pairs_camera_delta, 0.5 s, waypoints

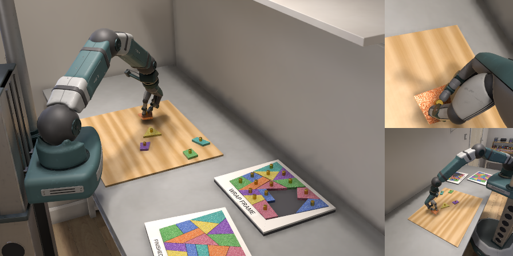R -175 -65 2170, -25 92 28, 57 -9 82, 6, tips 20 20 125, 19 42 117, 5 40 64. Base. Camera 985, -4 -89 -46

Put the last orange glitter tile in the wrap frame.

position x=+104 y=+28 z=-125 rotation rx=-1.4 ry=+4.2 rz=-1.7 grip=-6 thumb thumb_x=+0 thumb_y=+3 thumb_z=+0 index index_x=+0 index_y=-3 index_z=-2 middle middle_x=+0 middle_y=+0 middle_z=+0 | base forward=+0 left=+0 turn_left=+0.0
